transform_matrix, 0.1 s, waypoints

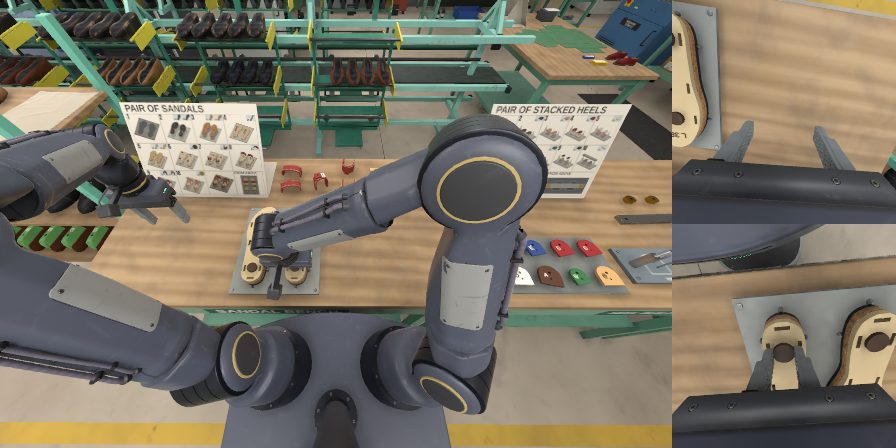R 288 113 65, 19 0 -98, 0 100 0, 26. L 382 439 147, 0 0 -100, -5 100 0, 76. Base. Head 0 56. Camera 43 2 627, 56 0 -83, 0 -100 0
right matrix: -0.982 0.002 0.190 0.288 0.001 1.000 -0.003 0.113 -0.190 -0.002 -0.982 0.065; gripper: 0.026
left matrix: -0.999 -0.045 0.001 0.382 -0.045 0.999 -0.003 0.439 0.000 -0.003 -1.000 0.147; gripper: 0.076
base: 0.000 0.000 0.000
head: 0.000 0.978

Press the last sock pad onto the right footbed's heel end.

right matrix: -0.982 0.000 0.190 0.288 0.001 1.000 0.002 0.113 -0.190 0.002 -0.982 0.053; gripper: 0.000
left matrix: -0.999 -0.040 -0.001 0.382 -0.040 0.999 -0.002 0.439 0.001 -0.002 -1.000 0.147
head: -0.002 0.973
